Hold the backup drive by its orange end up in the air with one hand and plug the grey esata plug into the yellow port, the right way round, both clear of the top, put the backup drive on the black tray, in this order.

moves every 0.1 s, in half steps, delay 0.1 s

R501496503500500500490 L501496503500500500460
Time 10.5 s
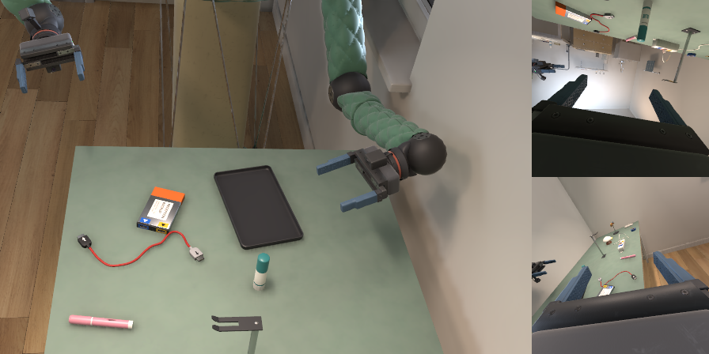C542 R410710541530510405406519472110e311627650 L558723492409524466533492406110e589754628

R512500501502496497500 L484500502500500500460
R528504497504490491500 L460504502500500500460
R545512494508482484500 L430512501500500500466
R556516492512476479500 L409516500
R565520493515472477500 L394520497
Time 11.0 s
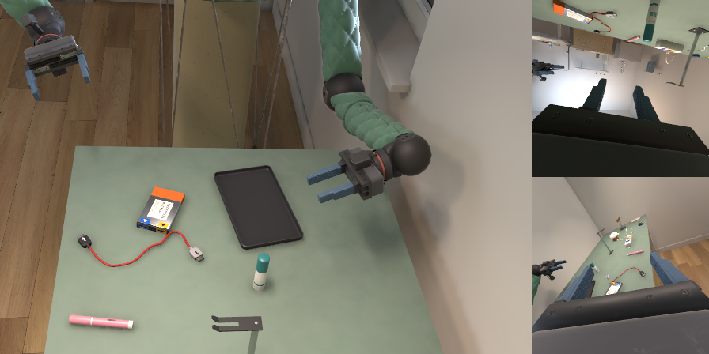C542 R417712540539512409411528465100e311630649 L548725492409524466533492406048e585756628

R569522493519472479500 L394524497
R568524495521472483500 L402526500501504496500
R569526498523472484500 L408530501503510488500
R569530498524472485500 L427526502506516477500
R569532498527472489500 L452522504507518471500
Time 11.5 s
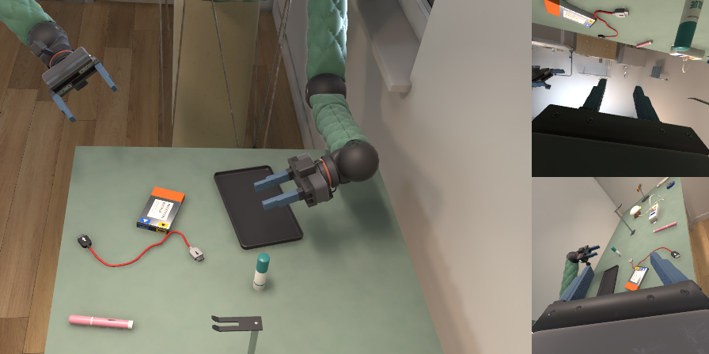C542 R434719538563518424428550452100e311642643 L521733491409530471528492404048e573757628

R564534497529474493500 L471516504507520468500
R563536499531476497500 L474516507505522467500
R559538498533480500500 L477514506504522469500
R557540497534480506500 L477516506502522468500
R553542492535482509500 L475514505502522468500
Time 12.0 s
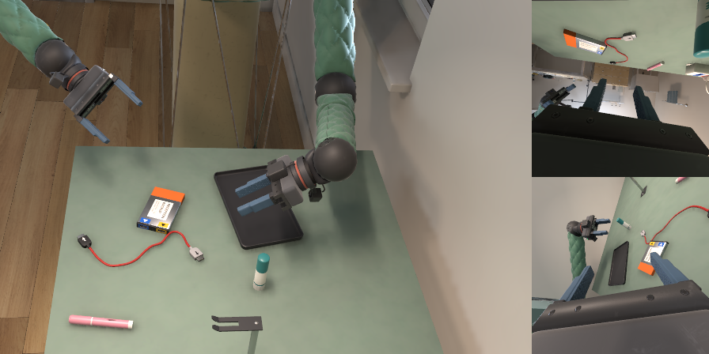C542 R449730536578532446441567455100e314656634 L513738492418556489507492401048e577749617

R545544489534488513500e529570452 L478516504500520467500
R539542485533494519500 L481516504499520468500
R530544479533498522500 L481516504497520469500
R525538473531502525500 L481514504495520468500
R517536468529506529500 L482514502495520468500
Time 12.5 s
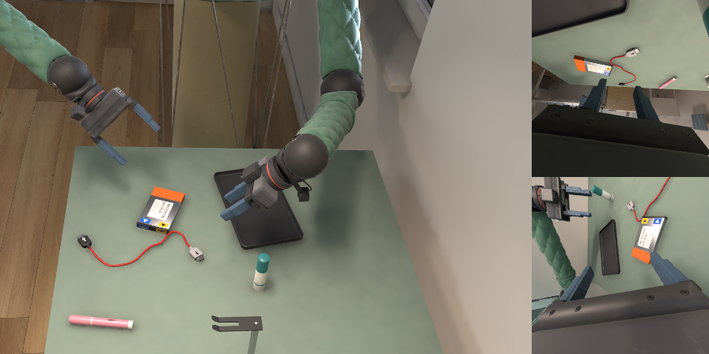C542 R459742531575557466434570471100e320671623 L507744492437577503486492401048e580740607

R514524471522510529500 L483514503495520468500
R517516478513516530500 L482514502492522468500
R525508491502520533500 L484516502492522468500
R532500502495520533500 L487514501492520468500
R535502509492522533500 L487512498489520469500
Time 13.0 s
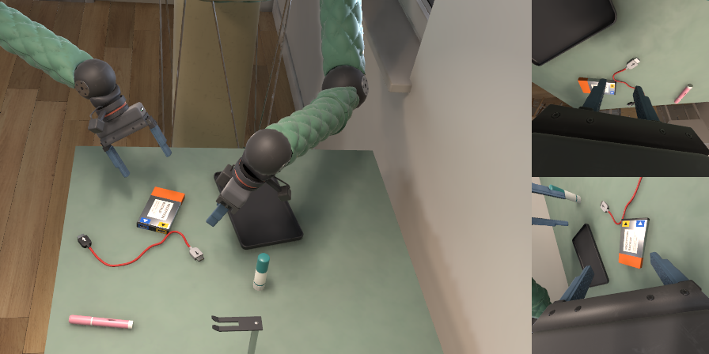C542 R464748525552578467415552489100e329681611 L502749492463592507465494406048e579731598

R534508510492522533500 L487514498488520471500
R532518509494522534500e558554445 L487514498487520470500
R529526510495522533500 L487514498486520471500
R522534510497522534500e568546442 L488514497486520471500
R517538511498522535500e568542444 L489516498484518473500
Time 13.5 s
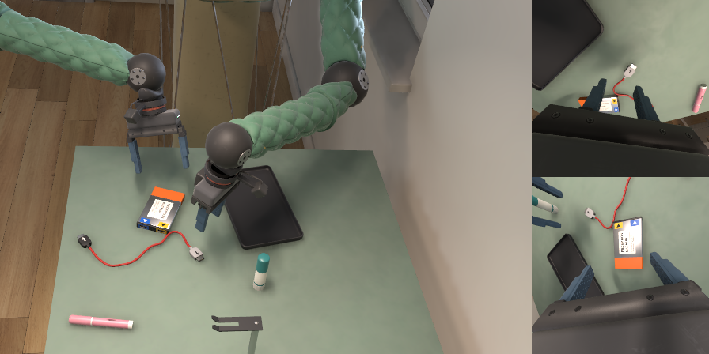C542 R471753527520587455403525505100e342694599 L498753491490599501448495415048e577724592

R513538509500520533500e568544452 L489512498483518475500
R511536509500516529500e561540462 L494510498484516477500
R507536507501512520500 L494508498488512482500
R506532506501508513500 L496504499492508487500
R504524505 L497500501496506492500
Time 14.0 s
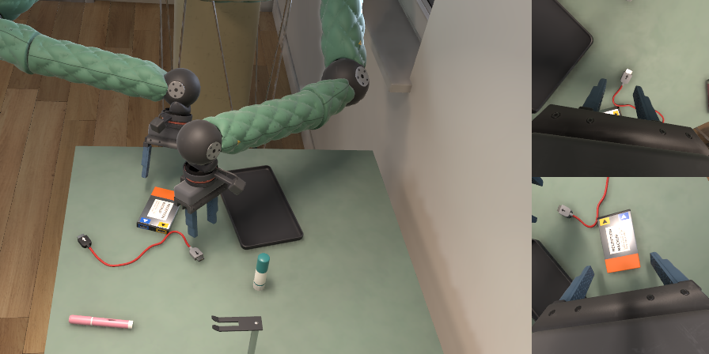C542 R474763528492588454402502520100e357704589 L496757490509599488436497423048e575720589

hold
hold
hold
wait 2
L501498503
hold
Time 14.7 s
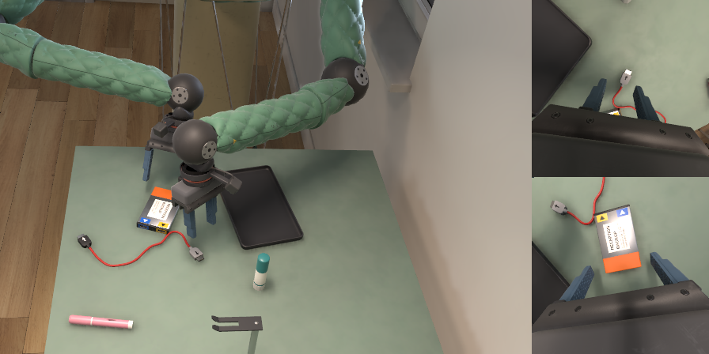C542 R474765528490588454402500521100e359706588 L496758489511598487434498425048e575719589

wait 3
R502496504
R504494505 L504494505
L504492505
L502494504
hold
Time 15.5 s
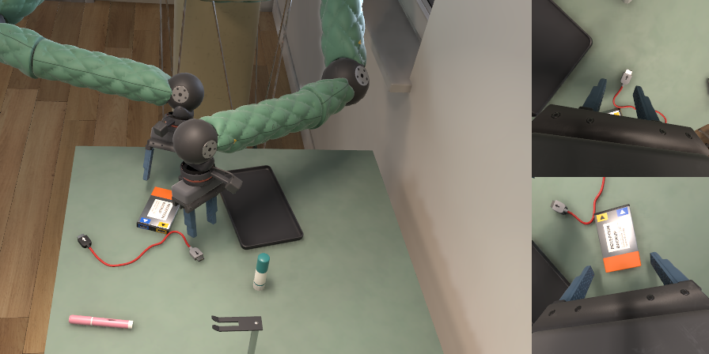C542 R474765529490588454402500521100e359706588 L496757490511598487434498425048e575720589

hold
R502508501
R501520498499500502500
R499528497
R499526497
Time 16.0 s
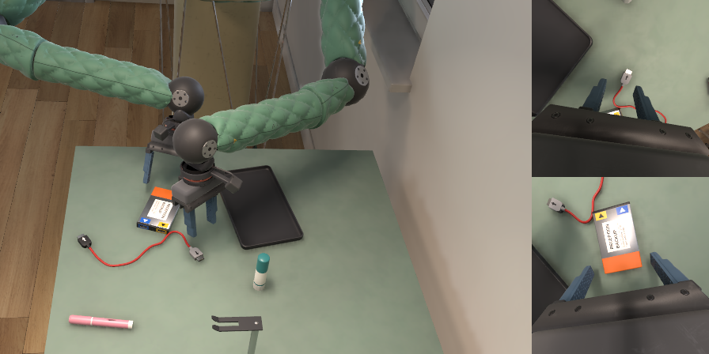C542 R474768528490588454402500521100e360707589 L496757490511598487434498425048e575720589

R501522498
R501518498
R501512498
R502508501
hold
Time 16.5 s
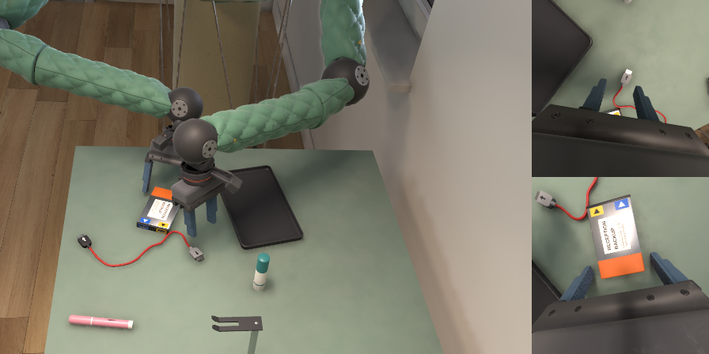C542 R474773527490588454402500521100e360709589 L496757490511598487434498425048e575720589

hold
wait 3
R502496501500500500460
R502496501500500500460
R501496503500500500460
R501498503500500500460
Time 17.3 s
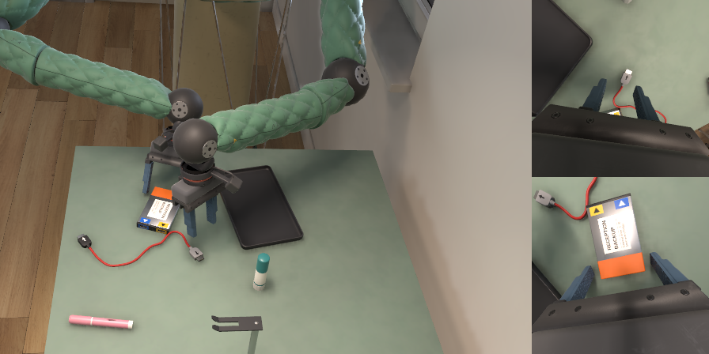C542 R474774527490588454402500521089e361709590 L496757490511598487434498425048e575720589

R501498503500500500490
R502498501500500500490
R502498501500500500490
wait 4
R493472500500498500500 L500500500493504496500
R481446497500492500500e476464496 L497504498488508489500
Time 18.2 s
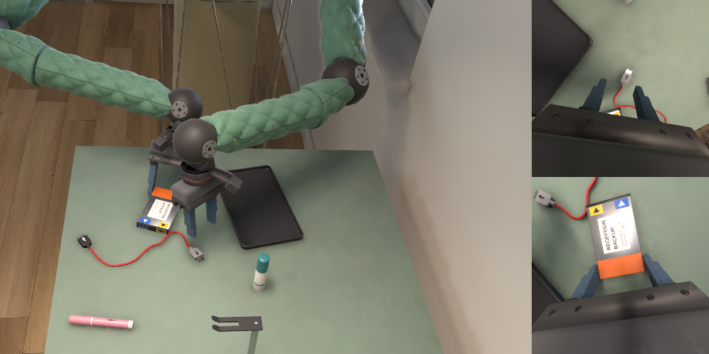C542 R474774527490588454402500521074e361709590 L496757490512598487434498425048e575719589

R457428488498482499500e450438507 L494508498485512483500
R433428482497474501500 L494510498482516481500
R412438477500470500500 L495512497482516481500
R406450476500468500500 L496512495482516481500
R416464475498472499500 L496510495482514483500
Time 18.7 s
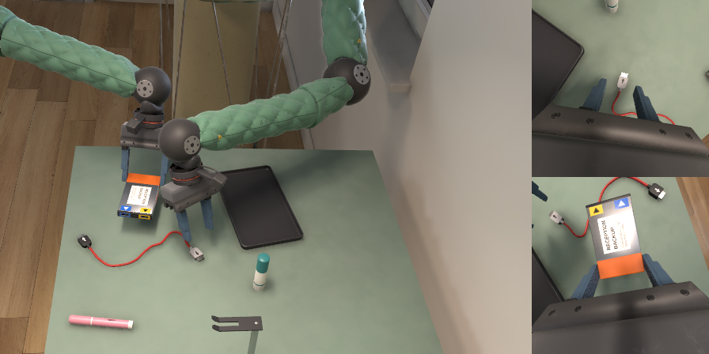C542 R458758522499589454400500501074e346693595 L494761488524592470425498434048e576718588

R426474477497474501500 L498510496486512486500
R447484486499480502500 L497512498489508491500
R465488491500486500500 L494516498490506493500e484494494
R485492497498492499500 L497512501495504497500e486496496
R496494499
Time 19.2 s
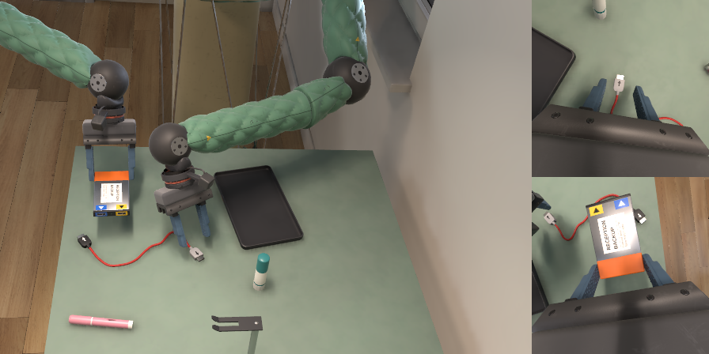C542 R443754518509588454402500482074e332680605 L493765487530586458420499441048e576718588

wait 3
R501496503 L501496503
hold
hold
R502494504 L506514499500494500500
L508530496500490500500
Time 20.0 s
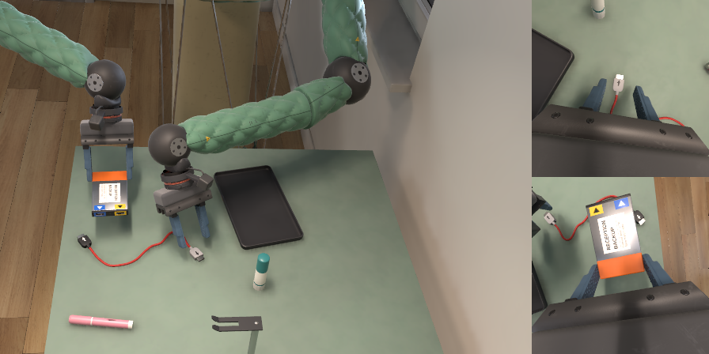C542 R443754518509588454402500481074e332679606 L492765487530586458419500441048e576718588

L508536496500492500500
L507526497498496499500
L504520501
L502512501
L502504501
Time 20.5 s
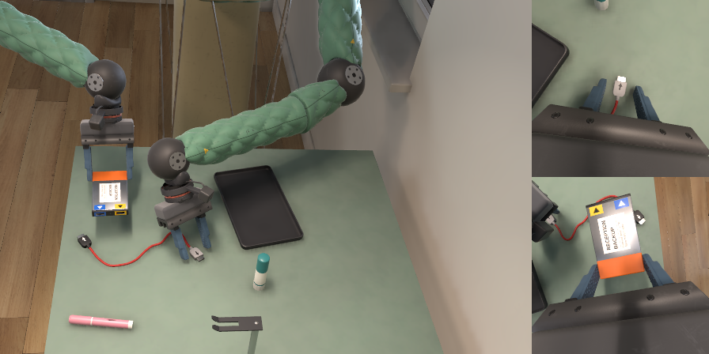C542 R443754518509588454402500481074e332679606 L494773485533585460423500437048e573720589

hold
hold
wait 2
L502498501500500500460
L502498501500500500460
L502498501500500500460
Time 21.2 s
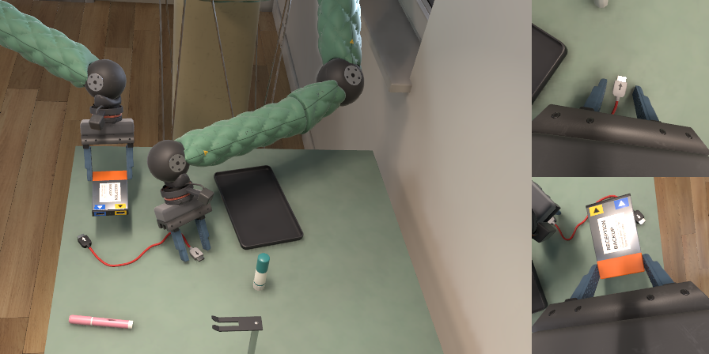C542 R443754518509588454402500481074e332679606 L494774485533585460423500437036e573720589

L502498504500500500475
hold
hold
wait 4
R502478501 L497470501
R500460500e500484493 L493444500500502500500e489476483
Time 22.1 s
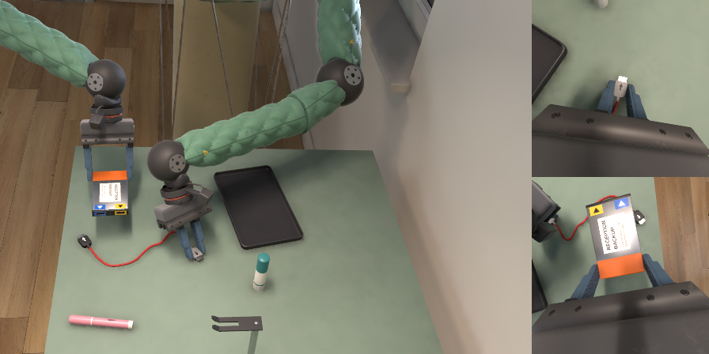C542 R443754518509588454402500481074e332679606 L494774485533585460423500437021e573720589

R501444496500492500500 L489432498499514502500e503470481
R500442493500484500500 L488442499500530500500e516472484
R499446490498478499500 L491450496500538500500e523476487
R499452487497476501500 L491456496500540500500e522476488
R497454483497474501500 L489456495500540500500
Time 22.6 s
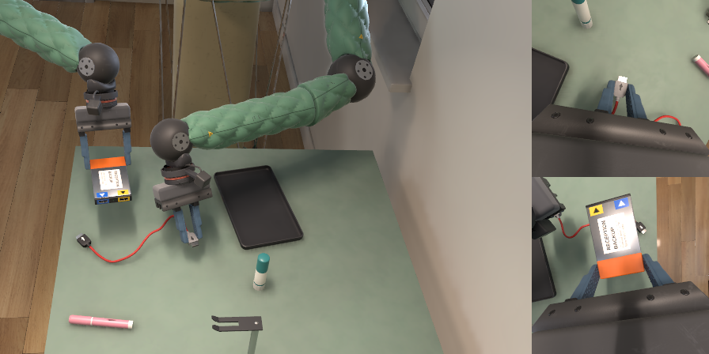C542 R442742516514588455405500470074e329673607 L491760484524585454411500454021e578715586

R498458482500474500500 L489458498502540501500
R496460481500474500500 L489460498502540501500
R496460481498474499500 L491460496499538502500
R493464478498474499500 L489458498499538502500
R492464476498474499500 L488460499500540500500e519472489
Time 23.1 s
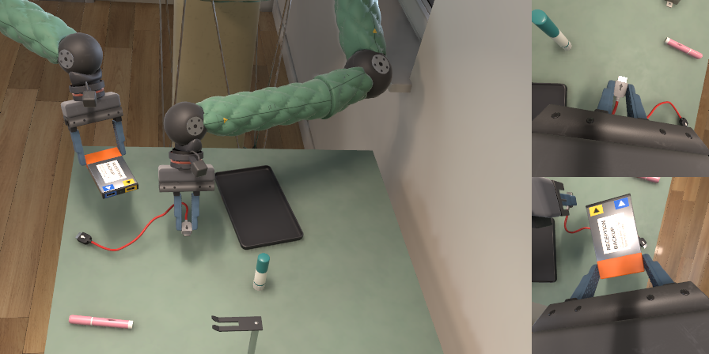C542 R441733511523588459413500450074e328668608 L488751483508586449401500485021e587709585

R495468475500476500500 L491460499500540500500
R493468474500476500500 L492460497500540500500
R494468472497474501500 L491462499502540501500
R492472473497474501500 L491462499502540501500
R493472471498474499500 L490460501499540502500
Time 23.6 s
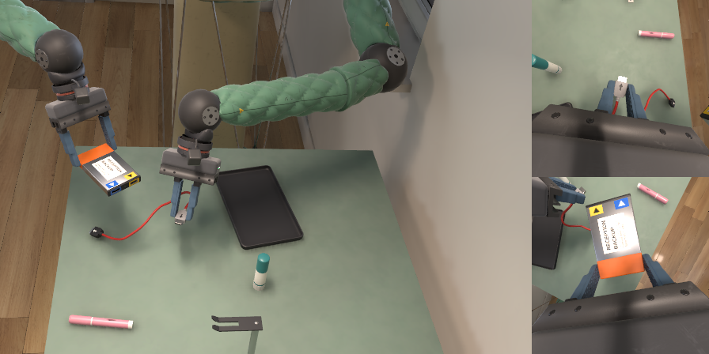C542 R439726503532588466427500431074e328665607 L485742482490586449402500521021e594703583

R493474471498476499500 L488464499499538502500
R493476471498474499500 L490464501500538500500e501474488
R492478473500474500500 L491464499500540500500e499472487
R492480473500476500500 L490466501500540500500e496474488
R494480472498476499500 L492466502502540501500
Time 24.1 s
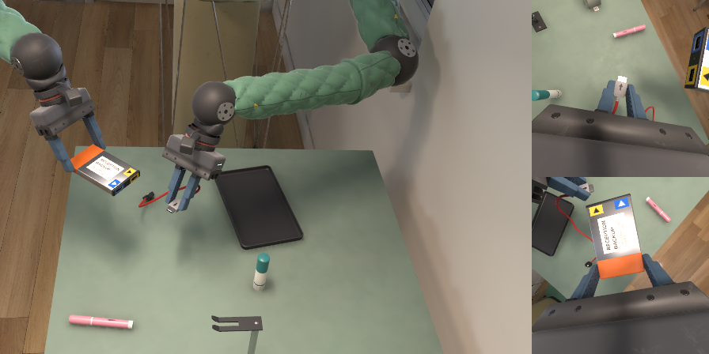C542 R436720495540588475448500415074e330665604 L482733481471586457418500557021e599696581

R494480472498474499500 L492464502502540501500
R493482474500474500500 L492468502500540500500
R495486475500474500500 L489470502500540500500
R498488477500474500500 L489470502500540500500
R498488482498478499500 L489472502500538500500
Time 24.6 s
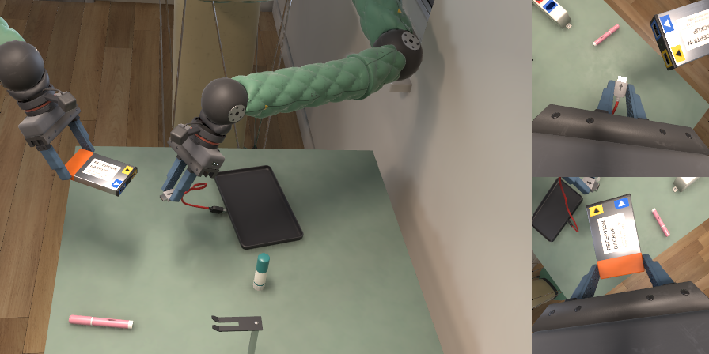C542 R435717487545588486469500405074e334666598 L479725481458586471444500583021e599691579

R501488488498482499500 L489474505500538500500
R503490492498486499500 L489474505500538500500
R505492496500490500500 L489474505499540502500
R503494499 L489478505500540500500
L489478505500540500500
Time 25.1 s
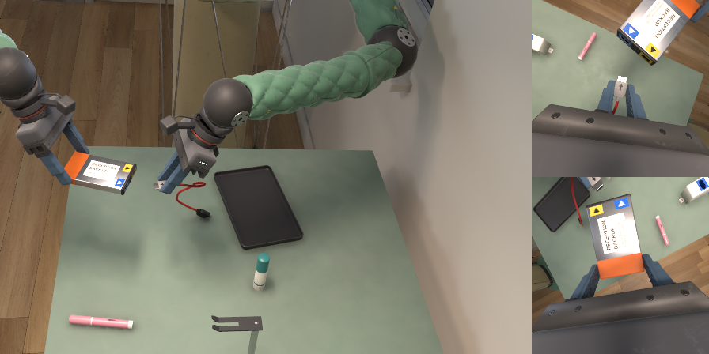C542 R435716484547588492483500402074e337668594 L476719481450586487476500597021e595687577

L486480507500538500500
L486486507500538500500e444482482
L487488508500534500500e446482483
L490490508500530500500e448484485
L490492508500522500500
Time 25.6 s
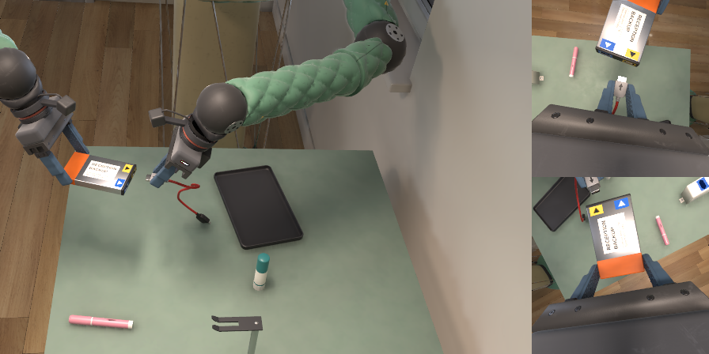C542 R435716484547588492483500402074e337668594 L472716482449586505509500600021e587683573

R503494502 L488494507500512500500
R503494502 L492494504500506500500
hold
hold
hold
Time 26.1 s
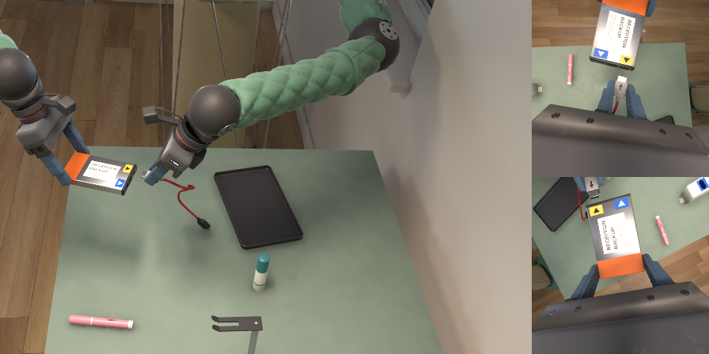C542 R435716483547588492482500402074e337668593 L470716482449586509518500598021e583682572

hold
hold
hold
hold
hold
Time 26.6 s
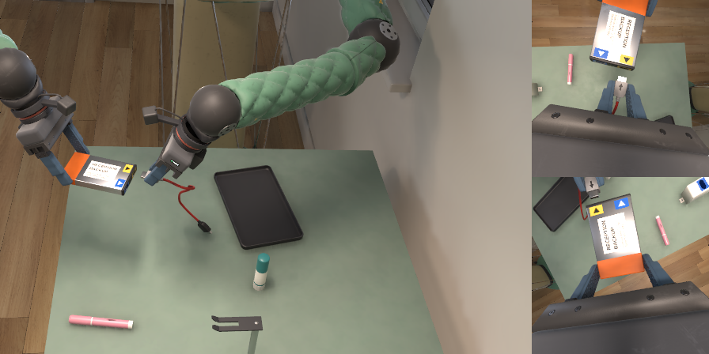C542 R435716483547588492482500402074e337668593 L470716482449586509518500598021e583682572

hold
hold
hold
hold
hold
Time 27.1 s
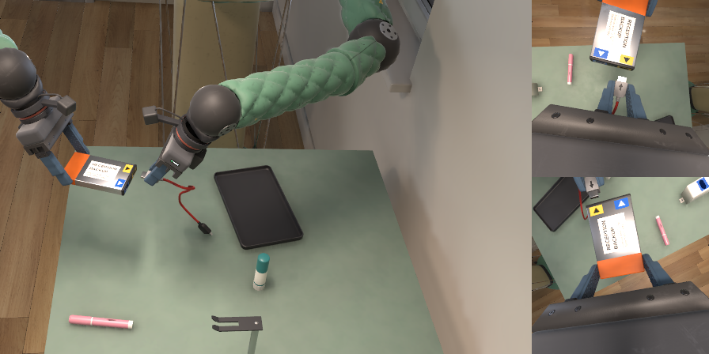C542 R435716483547588492482500402074e337668593 L470716482449586509518500598021e583682572

hold
hold
hold
hold
hold
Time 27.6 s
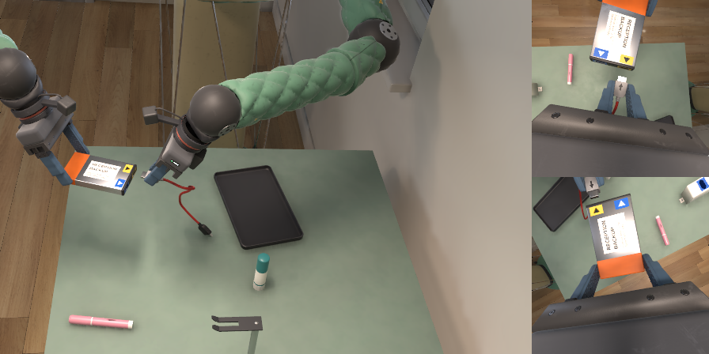C542 R435716483547588492482500402074e337668593 L470716482449586509518500598021e583682572

hold
hold
hold
hold
L492496504
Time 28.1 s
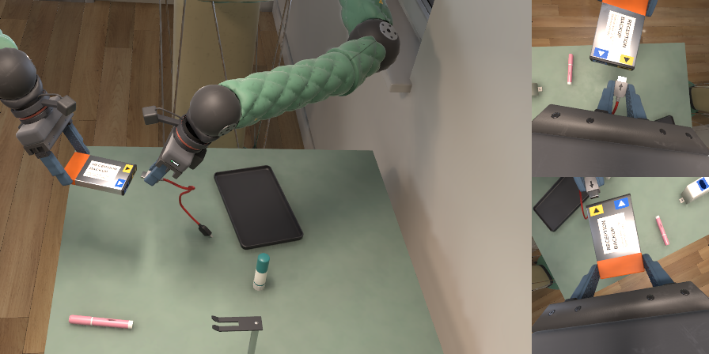C542 R435716483547588492482500402074e337668593 L470716482449586509518500598021e583682572

L484494506
L481494507
L487496506
L489496505
L491496506
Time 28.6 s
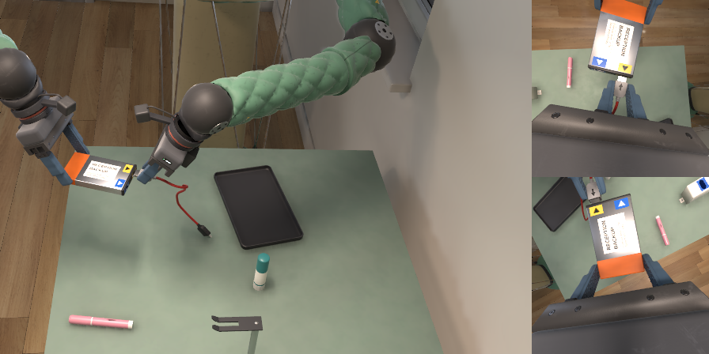C542 R435716483547588492482500402074e337668593 L466716483449586509518500598021e580682572

L494496506
L497496505
L498496503500500500500
hold
hold
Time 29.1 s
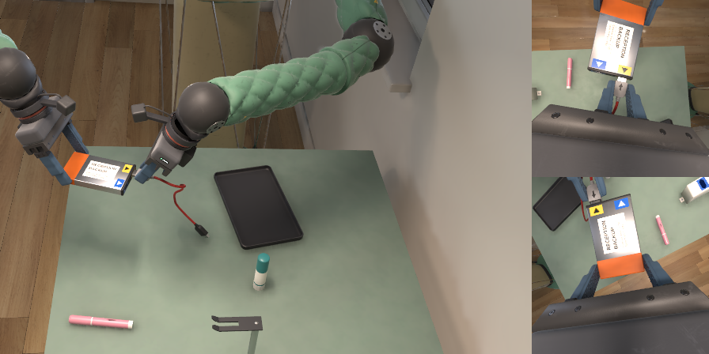C542 R434716483546588492483500402074e337668593 L465715483450586509517499598021e579682571

hold
hold
hold
hold
hold
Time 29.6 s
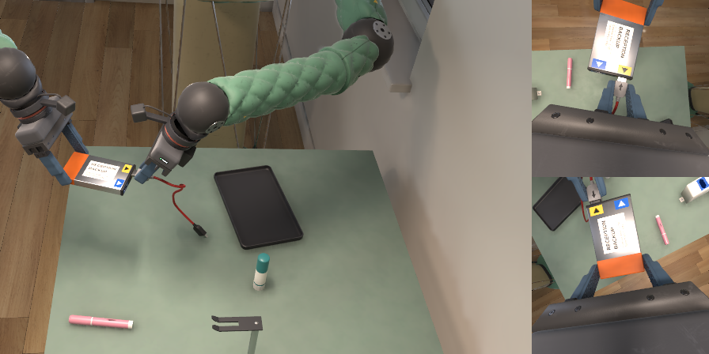C542 R434716483546588492483500402074e337668594 L465715483450586509517499598021e579681571

hold
hold
hold
L494496506
L488496507
L483496508
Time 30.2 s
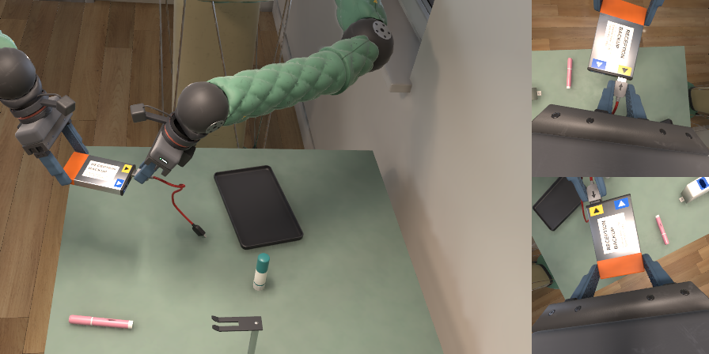C542 R434716483546588492483500402074e337668594 L465716483450586509517499598021e579681571

L483496508
L482494509
L480494508
hold
L488496507
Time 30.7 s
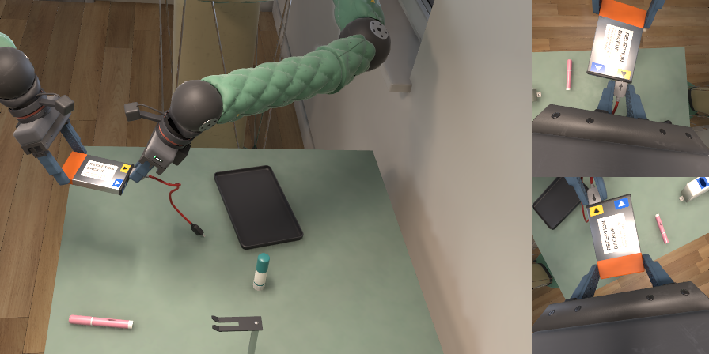C542 R433716483546589492483500402074e337667594 L463716483451587509517499599021e577681571

L496496507
L503496507
L508496503
L511496502
hold
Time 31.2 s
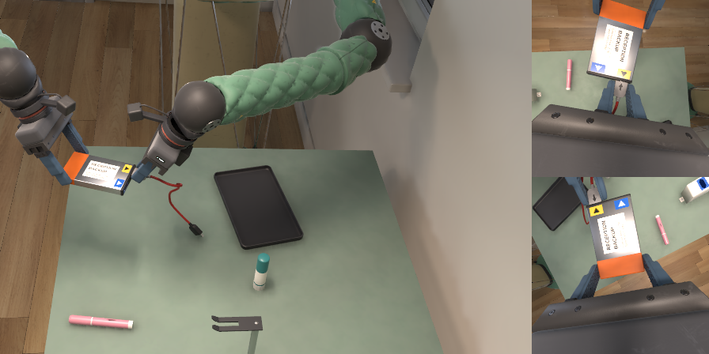C542 R434716483546588492482500402074e337668593 L464715483450586509517500598021e578682571

L505496503
hold
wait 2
L503496502500500500523
hold
L502496504
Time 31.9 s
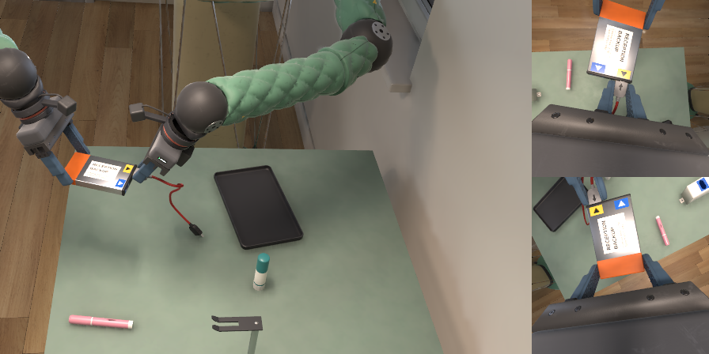C542 R435716483547588492482500402074e337668593 L464715483449586509517499598021e578682572

hold
hold
hold
L501496503
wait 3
L506484502
L513470499
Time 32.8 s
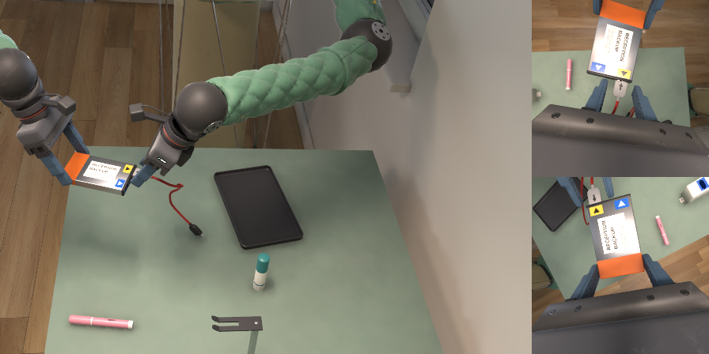C542 R435716483547588492482500402074e337668593 L464715483449586509517499598044e578682572

L519458496
R506494506 L523454491e487472491
R520492520 L524450485e483466489
R539490538e508502491 L525450481e479466488
R562488555e509504489 L524458478
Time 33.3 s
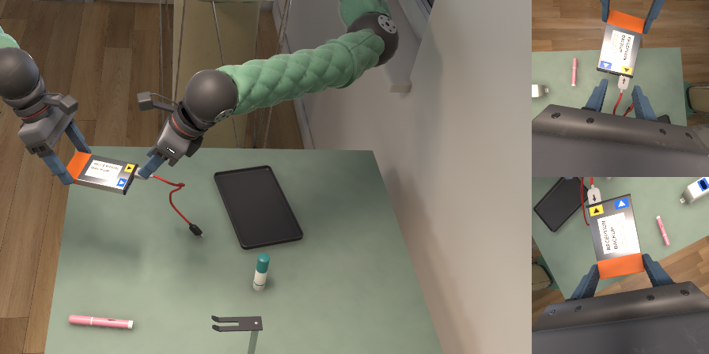C542 R436716485547588492482500402074e337668594 L469706481449586509517499599044e581676570

R577486565499504497500e509504489 L528458473
R583488570499512497500 L527464470
R584488568501518498500 L525468469
R586488566501520498500 L523472469
R587490565501520498500 L519476472
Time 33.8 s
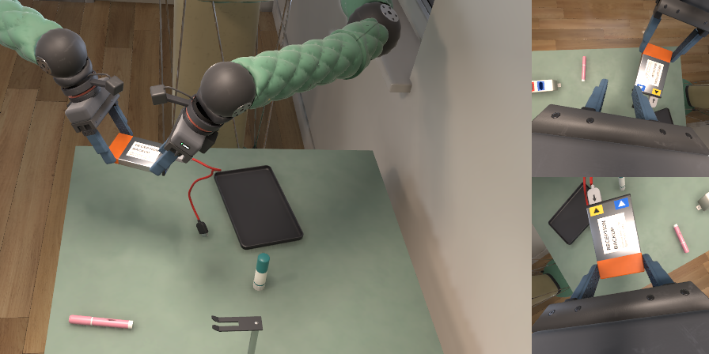C542 R453714499546588488477500403074e337667594 L474698474449586510518499598044e579669568

R585492564499520497500 L513484480
R588492566499520497500 L512488486
R588492563500520500500 L508492496
R589494561500520500500 L504494501
R589496561499522497500e552522455
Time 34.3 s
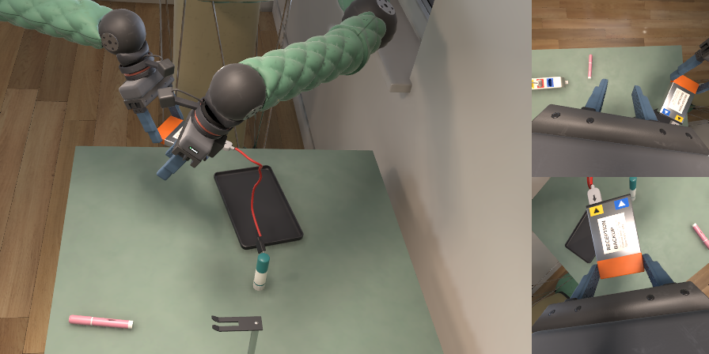C542 R477713516543588479457500410074e343671587 L478694467449586510517499598044e576666567

R587496560499522497500
R588498559498522499500
R588502559500524500500
R588508559500526500500
R588514559499528497500
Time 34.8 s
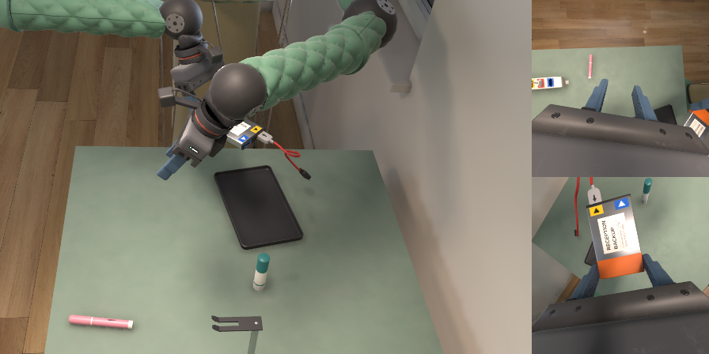C542 R500713531538588471439500421074e358678575 L478694467449586510517499598044e576665567

R583530553498532499500
R572544548498534499500e587558467
R551566536498534499500e573560484
R531584523498534499500e549566502
R514600514500526500500e528566516
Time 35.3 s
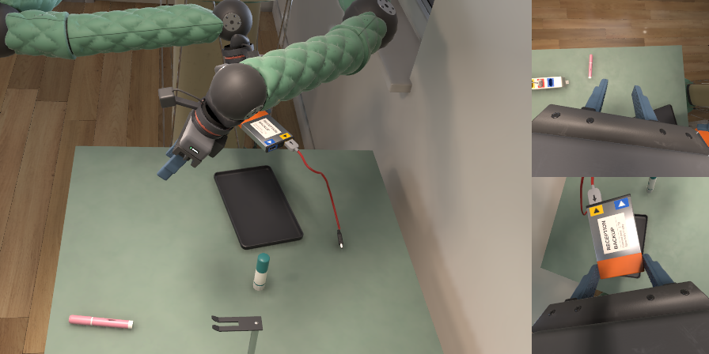C542 R519724543528587460418500442074e380692565 L479694467449586510517499598044e576665567

R504600508498514499500e512556525 L499496504
R499604504498506499500e500548529
R498602503e496544528
R499590502e496536524
R499576504 L503496502
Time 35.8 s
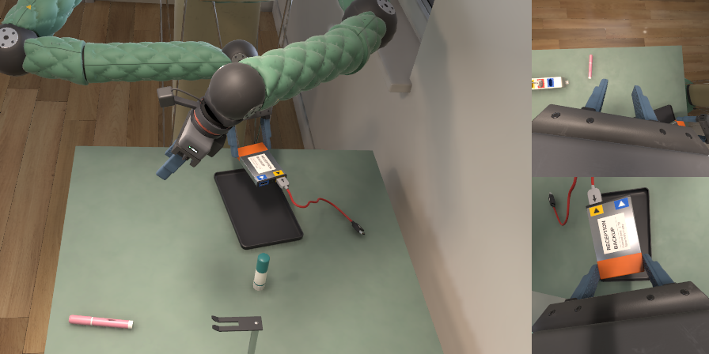C542 R521748545522587457411500454074e383707571 L478694467450586509517499598044e575665567

R501554503
R501540503
R501518503
R501504503
hold
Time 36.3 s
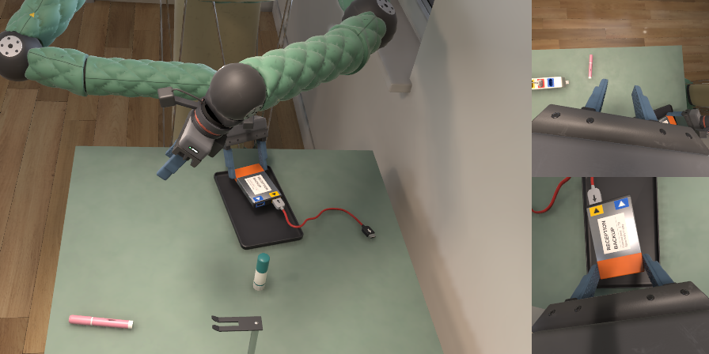C542 R521766545523587457411500454074e383713575 L478694467449586509517499598044e575665567

hold
hold
hold
R502498504
R502510504500502500500
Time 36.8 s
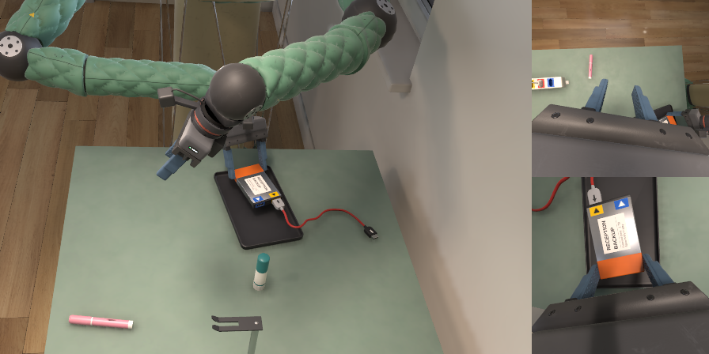C542 R520766544523587457411500454074e383713575 L478694467449586509517499598044e575665567

R502524504502502501500
R502526504
R503520502
R502512504
R502506504
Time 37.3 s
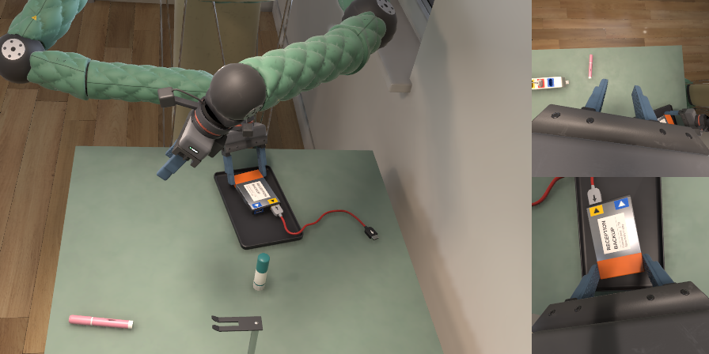C542 R521771545522588458411500454074e384715576 L478694467449586509517499598044e575665567

R501502503
hold
hold
hold
R502496501499500502517
hold
